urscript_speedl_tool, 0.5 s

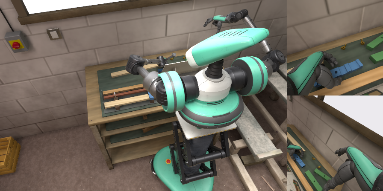R 437 790 1257, -30 95 8, -58 -25 78, 96, tips 15 -12 123, 24 105 124, 6 106 125, -10 40 66, -21 39 60. L 150 1101 1237, 40 91 11, 26 1 -97, 41, tips 15 -19 124, 24 -75 126, 7 -75 125, -10 -40 66, -22 -39 59. Base. Camera 1141, -3 76 65, 100 4 0

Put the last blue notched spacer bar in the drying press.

speedl(in_tool([0.000, 0.000, 0.000, 0.00, 0.00, 0.00]), a=5) # right
rq_move(0) # right
set_thumb([0.000, 0.000, 0.000]) # right
set_index([0.000, 0.000, 0.000]) # right
set_middle([0.000, 0.000, 0.000]) # right
set_ring([0.000, 0.000, 0.000]) # right
set_little([0.000, 0.000, 0.000]) # right
speedl(in_tool([-0.006, 0.001, 0.011, 0.00, 0.00, 0.00]), a=5) # left
rq_move(155) # left
set_thumb([0.000, -0.007, 0.000]) # left
set_index([0.000, 0.008, 0.000]) # left
set_middle([0.000, 0.006, 0.000]) # left
set_ring([0.000, 0.000, 0.000]) # left
set_little([0.000, 0.000, 0.000]) # left
set_base([0.000, 0.000, 0.000])
